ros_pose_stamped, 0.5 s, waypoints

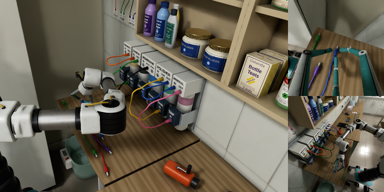R 493 152 48, 5 62 -78, 97 -20 -10, 30, tips 0 -21 199, 19 11 199, -18 11 199. Base. Camera 126 -899 780, 51 67 -54, 82 -57 8
pose: {position: {x: 0.4931, y: 0.1523, z: 0.0477}, orientation: {x: -0.743, y: -0.581, z: -0.224, w: 0.245}}
gripper: {position: 0.0299}
thumb: {thumb_x: 0.0000, thumb_y: -0.0213, thumb_z: 0.1991}
index: {index_x: 0.0186, index_y: 0.0105, index_z: 0.1992}
middle: {middle_x: -0.0184, middle_y: 0.0108, middle_z: 0.1994}
base: {forward: 0.0000, left: 0.0000, turn_left: 0.000}

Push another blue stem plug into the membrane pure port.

pose: {position: {x: 0.5003, y: 0.1614, z: 0.0243}, orientation: {x: -0.754, y: -0.567, z: -0.229, w: 0.242}}
gripper: {position: 0.0300}
thumb: {thumb_x: 0.0000, thumb_y: -0.0205, thumb_z: 0.1990}
index: {index_x: 0.0179, index_y: 0.0110, index_z: 0.1999}
middle: {middle_x: -0.0185, middle_y: 0.0108, middle_z: 0.1993}
base: {forward: -0.0001, left: 0.0000, turn_left: 0.000}
